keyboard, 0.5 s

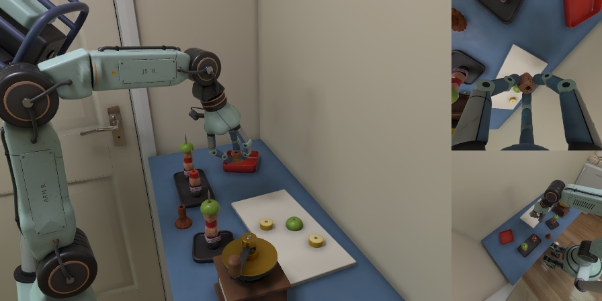R 2 428 853, 28 95 15, 88 -32 36, 27, tips 0 -22 147, 19 10 146, -19 11 147. Base. Camera 605, -2 44 90, 100 5 0

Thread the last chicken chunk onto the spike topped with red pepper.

> a99 r32 w57 k2 q18 x15
